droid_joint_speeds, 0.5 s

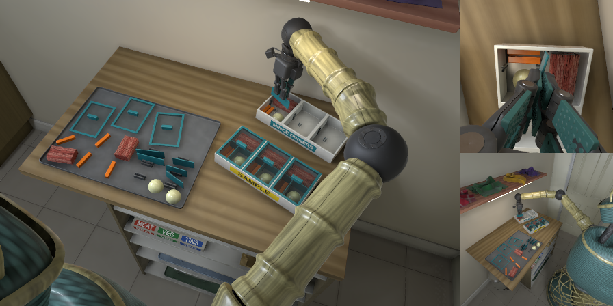R joints 113 36 57 68 -64 -80 -23, 927 -337 114, -1 1 -100, 72 -69 -2, 2. Torso joints 591. Base. Camera 43 -258 954, 58 5 -82, 16 -99 5

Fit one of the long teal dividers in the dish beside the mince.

[-0.05, -0.02, 0.00, -0.10, 0.01, 0.00, -0.02, 1.00, -0.001, 0.000, 0.000, 0.000]
